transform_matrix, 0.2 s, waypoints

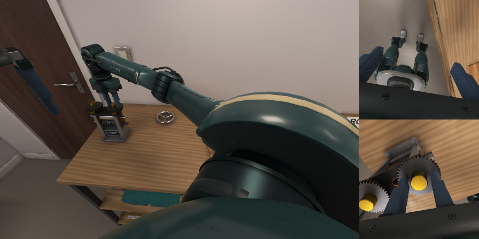R 623 -311 218, 0 -1 -100, -95 -32 0, 35. L 351 -32 445, 0 0 -100, 0 -100 0, 110. Base. Head -54 41. Camera 79 -68 574, 44 -61 -66, -81 -58 0
right matrix: 0.320 -0.947 0.004 0.623 -0.947 -0.320 -0.013 -0.311 0.013 0.000 -1.000 0.218; gripper: 0.035
left matrix: 1.000 0.000 0.000 0.351 0.000 -1.000 -0.001 -0.032 0.000 0.001 -1.000 0.445; gripper: 0.110
base: 0.000 0.000 0.000
head: -0.947 0.722

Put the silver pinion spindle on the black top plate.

right matrix: 0.322 -0.947 0.004 0.622 -0.947 -0.322 -0.012 -0.310 0.012 0.000 -1.000 0.227
left matrix: 1.000 0.001 0.000 0.351 0.001 -1.000 -0.001 -0.032 0.000 0.001 -1.000 0.444
